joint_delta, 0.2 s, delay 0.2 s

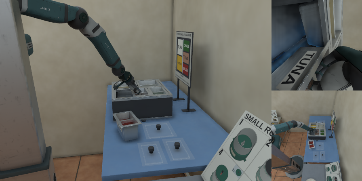R joints 59 92 54 -14 -62, 409 -629 915, -25 -62 -75, 96 -24 -12, 6, tips 17 34 124, 25 53 126, 7 55 125. Torso joints 935. Base. Camera -772 -252 1326, 91 -27 -30, -29 -96 -4

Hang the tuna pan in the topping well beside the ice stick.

R501482524493504494t500526489i495486494m499490495 B500500500
